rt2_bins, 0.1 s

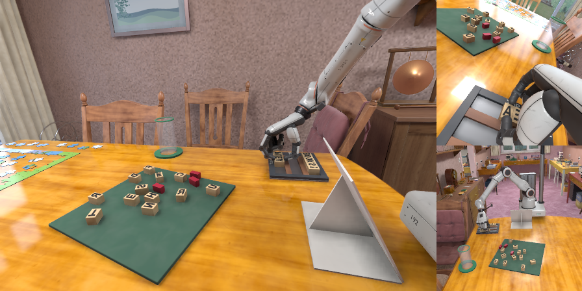R 428 -422 24, -1 24 -97, 100 1 -1, 16, tips 24 40 155, 25 91 157, 9 64 89, -14 60 80, -31 59 72. Base. Camera 471 361 376, 23 -91 -35, -97 -23 -4

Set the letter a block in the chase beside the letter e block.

0 128 128 128 128 128 128 227 128 124 129 128 132 129 128 128 128 128 127 128 128 128 128 128 128 128
